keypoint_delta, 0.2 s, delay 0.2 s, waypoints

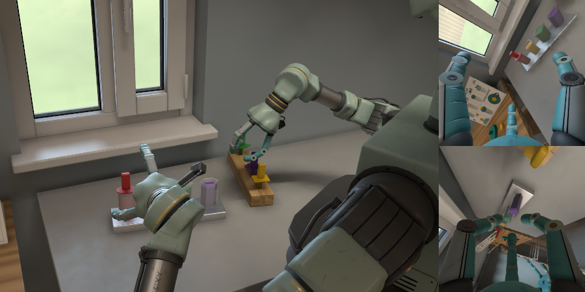R 87 575 1082, -54 83 -14, 22 -2 -97, 38, tips 0 -27 146, 23 13 147, -23 14 147. L -114 503 762, -29 37 88, 90 43 11, 142, tips 0 82 147, 71 -41 147, -71 -41 147. Base. Camera 759, 3 46 89, 100 -6 0

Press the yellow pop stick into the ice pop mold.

R577515527500501506504503498t500499500i500500500m500500500 L500500500499500500499500499 B500500500
